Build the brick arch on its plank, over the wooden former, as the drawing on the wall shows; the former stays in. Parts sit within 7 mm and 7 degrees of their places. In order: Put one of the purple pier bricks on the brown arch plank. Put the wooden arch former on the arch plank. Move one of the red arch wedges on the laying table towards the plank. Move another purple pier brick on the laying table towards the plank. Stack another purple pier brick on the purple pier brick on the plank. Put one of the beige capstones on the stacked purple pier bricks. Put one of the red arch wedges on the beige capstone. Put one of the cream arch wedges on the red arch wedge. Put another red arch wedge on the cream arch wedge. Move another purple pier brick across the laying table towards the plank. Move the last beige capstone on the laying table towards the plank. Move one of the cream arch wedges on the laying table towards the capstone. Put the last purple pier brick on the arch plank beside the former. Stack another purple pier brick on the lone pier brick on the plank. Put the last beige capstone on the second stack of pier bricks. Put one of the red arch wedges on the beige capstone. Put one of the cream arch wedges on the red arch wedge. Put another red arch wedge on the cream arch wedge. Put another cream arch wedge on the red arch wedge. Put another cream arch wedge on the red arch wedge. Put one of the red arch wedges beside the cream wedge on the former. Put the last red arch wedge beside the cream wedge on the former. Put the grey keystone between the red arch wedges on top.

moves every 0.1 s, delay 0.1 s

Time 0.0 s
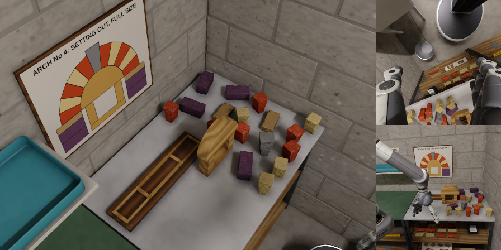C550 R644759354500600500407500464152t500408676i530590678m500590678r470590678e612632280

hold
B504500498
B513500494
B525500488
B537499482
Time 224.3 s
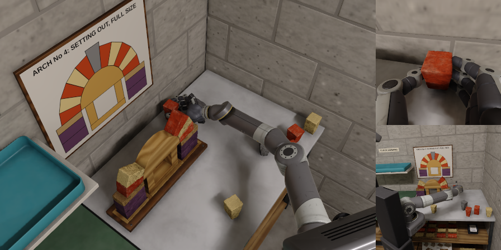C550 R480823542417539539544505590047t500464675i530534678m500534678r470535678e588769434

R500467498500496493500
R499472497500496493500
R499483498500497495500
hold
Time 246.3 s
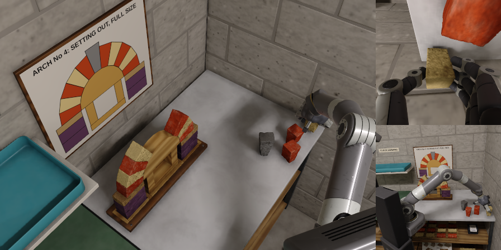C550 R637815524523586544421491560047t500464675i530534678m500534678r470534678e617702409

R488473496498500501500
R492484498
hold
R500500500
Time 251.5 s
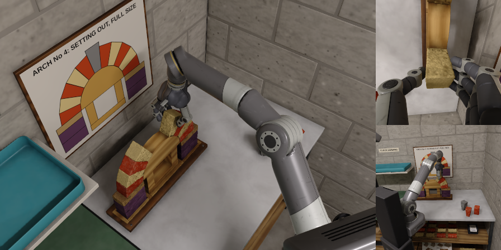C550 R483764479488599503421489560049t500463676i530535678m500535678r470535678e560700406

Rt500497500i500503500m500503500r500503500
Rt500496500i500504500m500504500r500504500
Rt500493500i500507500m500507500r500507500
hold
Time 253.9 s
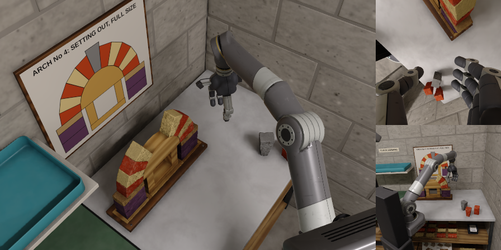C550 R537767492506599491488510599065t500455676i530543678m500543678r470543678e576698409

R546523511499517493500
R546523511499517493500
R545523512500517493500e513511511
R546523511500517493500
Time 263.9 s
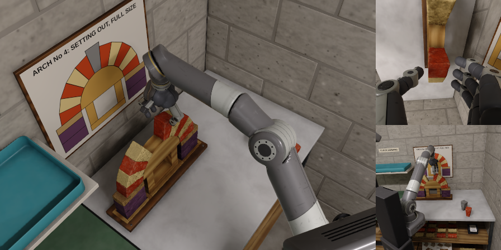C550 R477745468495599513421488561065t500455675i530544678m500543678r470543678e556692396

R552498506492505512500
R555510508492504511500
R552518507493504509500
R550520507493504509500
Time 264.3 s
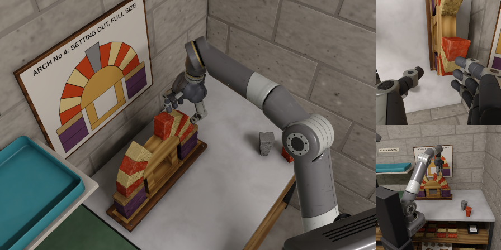C550 R503749471478597502429482568065t500455675i530544678m500543678r470543678e577683392

R550521507493503509500
R551523509493503508500
R551524509493504508500
R550524508493503508500
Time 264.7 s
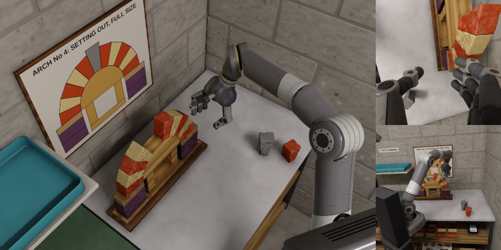C550 R525760474465593494435480573065t500455675i530544678m500543678r470543678e592681391

R550524508493503507500
R549524508493503507500
R549525508493503507500e532513512
R549525508493503507500
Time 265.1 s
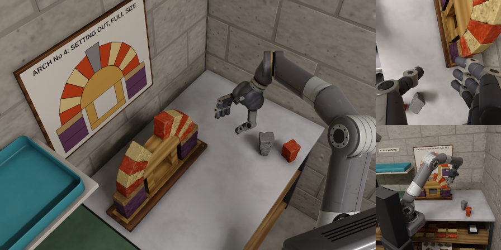C550 R544769477455589487440481578065t500455675i530544678m500543678r470543678e605685394

R549525508492503507500
R549525508492503507500
R549525508493503507500
R549525508493502507500
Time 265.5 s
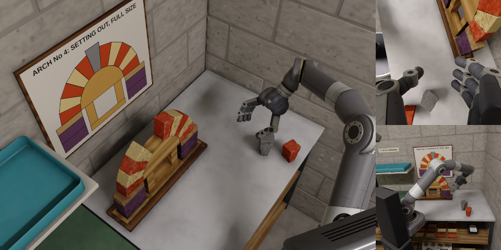C550 R565780480445581480446483582065t500455675i530544678m500543678r470543678e619694401

R548526508493502507500
R548527508492503506500
R548527507492503506500
R547528507493502507500
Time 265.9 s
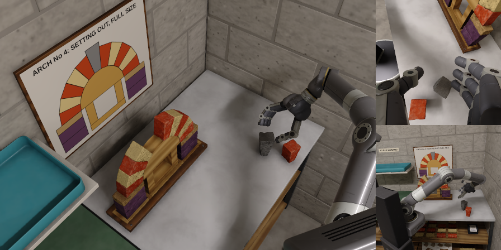C550 R589793484435571473451488586065t500455675i530544678m500543678r470543678e630709408

R544528507493502507500
R541528507493502506500
R533526505494501504500
R524523504495501503500
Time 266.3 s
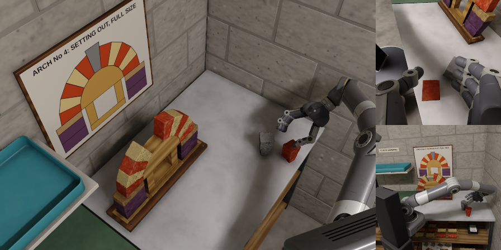C550 R605803486429563468454492588065t500455675i530544678m500543678r470543678e638729415

R513515502
R504505501
R500499500500500500500
hold
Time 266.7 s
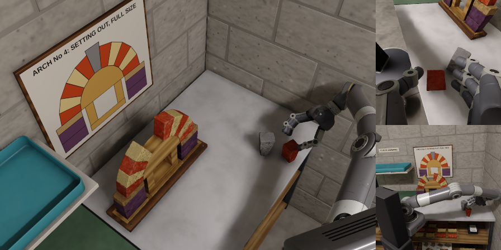C550 R608807486427560467455493589065t500455675i530544678m500543678r470543678e639735417

R500501500
R500506499
R500516499
R500525500
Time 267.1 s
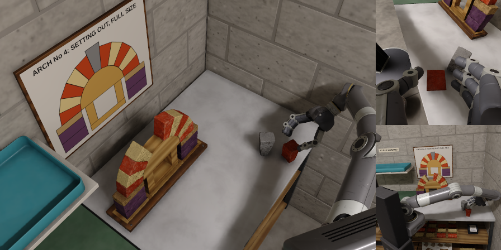C550 R609812486427560467455493589065t500455675i530544678m500543678r470543678e639737418

R499531500
R499531500
R500528500t500501500i500499500m500499500r500499500
R500521499t500509500i500491500m500491500r500491500
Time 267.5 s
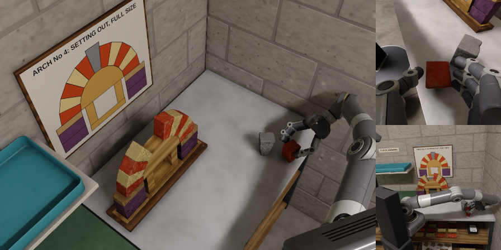C550 R608824486427560467454494589065t500455675i530544678m500543678r470543678e639745420

R500515499t500512500i500488500m500488500r500488500
R500508500t500512500i500488500m500488500r500488500
R500503500t500503500i500498500m500499500r500499500
Rt500511498i500497499m500497499r500496499
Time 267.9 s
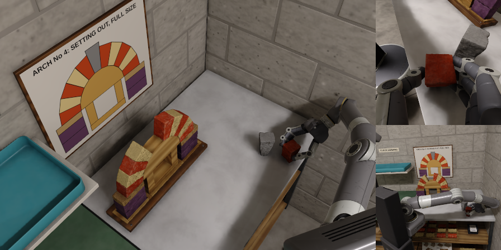C550 R608828486427560467455493589048t500464676i530534678m500535678r470534678e639747420

Rt500519495i500492498m500492498r500492498
Rt500522493i500490497m500489497r500489497
R500496501t500523493i500487497m500487497r500487497
R500489501
R498478499500499500500
R496470496501499499500
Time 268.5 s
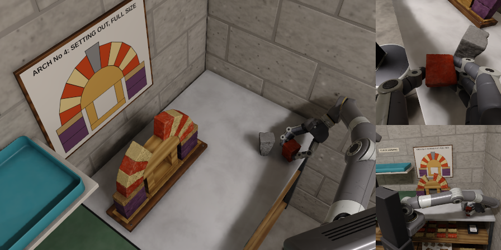C550 R608825486427560467454494589046t500464675i530534678m500534678r470534678e639744419

R493468494501499499500
R491470492501498499500e502473491
R492480494
R497491498
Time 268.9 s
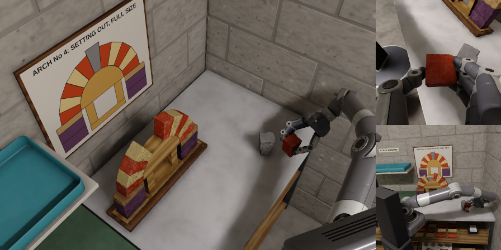C550 R604812483429562467452493588046t500464675i530534678m500534678r470534678e640732416

R500498500
R500500500500500500500
hold
hold
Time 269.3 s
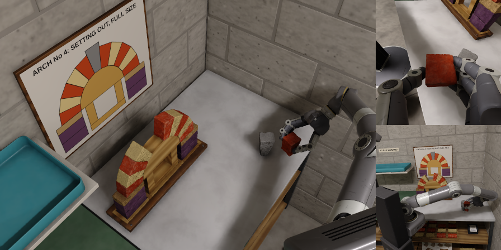C550 R604812483429562466452493588046t500464675i530534678m500534678r470534678e640732416

R496493497
R488483492501499499500
R478474486
R471469483502498498500
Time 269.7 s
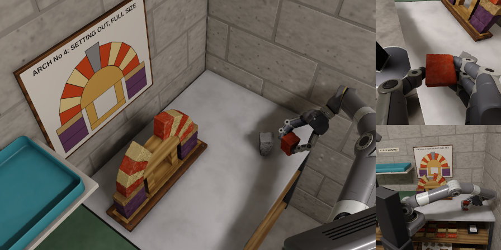C550 R599805480430563467452493587046t500464675i530534678m500534678r470534678e639723412

R466467483502497498500
R462467483502497498500
R459469483502497499500
R458471484502497499500
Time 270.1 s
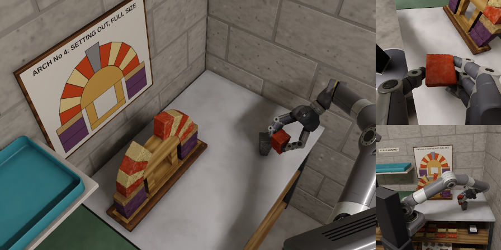C550 R585793473433566466448491585046t500464675i530534678m500534678r470534678e632706405

R457472485501497499500
R456472485501497498500
R456474485502497498500
R456474485502497499500
